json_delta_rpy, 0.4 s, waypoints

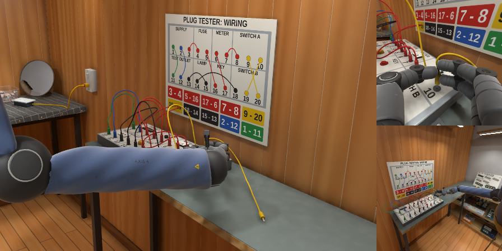R 896 -127 87, 50 85 -15, 86 -51 1, 0, tips 0 -14 160, 15 5 160, -15 11 160. Base. Camera 244 -1148 546, 47 83 -30, 87 -49 1

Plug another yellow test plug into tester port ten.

{"arm": {"position": {"x": 0.2, "y": 0.1, "z": -6.5}, "thumb": {"thumb_x": 0.0, "thumb_y": 4.2, "thumb_z": -2.3}, "index": {"index_x": 0.0, "index_y": -2.9, "index_z": -1.9}, "middle": {"middle_x": 0.0, "middle_y": -2.9, "middle_z": -1.1}}}
